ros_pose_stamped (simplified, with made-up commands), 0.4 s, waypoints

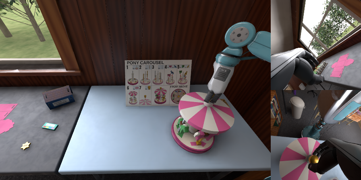R 352 -450 300, 20 -36 -91, -45 80 -41, 28, tips 15 26 124, 21 68 126, 4 68 125. L 388 484 257, 57 31 -76, -67 -36 -65, 38, tips 15 -20 125, 21 -74 126, 4 -74 126. Base. Head -22 41. Camera 136 -32 641, 70 -28 -66, -37 -93 0
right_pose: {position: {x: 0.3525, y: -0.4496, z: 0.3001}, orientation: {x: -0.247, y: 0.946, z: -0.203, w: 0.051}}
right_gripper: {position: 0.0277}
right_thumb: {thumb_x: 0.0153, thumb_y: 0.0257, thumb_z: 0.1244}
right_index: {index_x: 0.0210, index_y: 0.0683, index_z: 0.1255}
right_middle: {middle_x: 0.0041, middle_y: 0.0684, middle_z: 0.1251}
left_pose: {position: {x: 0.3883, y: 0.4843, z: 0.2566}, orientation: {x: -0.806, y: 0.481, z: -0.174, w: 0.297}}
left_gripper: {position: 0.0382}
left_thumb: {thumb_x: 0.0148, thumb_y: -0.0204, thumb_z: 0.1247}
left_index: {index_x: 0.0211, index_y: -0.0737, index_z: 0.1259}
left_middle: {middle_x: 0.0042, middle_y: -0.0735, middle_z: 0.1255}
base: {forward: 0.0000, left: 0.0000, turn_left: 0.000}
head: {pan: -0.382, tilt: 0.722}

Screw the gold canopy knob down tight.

right_pose: {position: {x: 0.3539, y: -0.4482, z: 0.3004}, orientation: {x: 0.185, y: 0.960, z: -0.206, w: -0.042}}
right_gripper: {position: 0.0128}
right_thumb: {thumb_x: 0.0168, thumb_y: 0.0391, thumb_z: 0.1213}
right_index: {index_x: 0.0205, index_y: 0.0593, index_z: 0.1232}
right_middle: {middle_x: 0.0043, middle_y: 0.0649, middle_z: 0.1238}
left_pose: {position: {x: 0.3884, y: 0.4844, z: 0.2564}, orientation: {x: -0.806, y: 0.481, z: -0.178, w: 0.296}}
left_gripper: {position: 0.0390}
left_thumb: {thumb_x: 0.0147, thumb_y: -0.0206, thumb_z: 0.1247}
left_index: {index_x: 0.0211, index_y: -0.0738, index_z: 0.1259}
left_middle: {middle_x: 0.0042, middle_y: -0.0736, middle_z: 0.1255}
base: {forward: -0.0001, left: 0.0000, turn_left: 0.001}
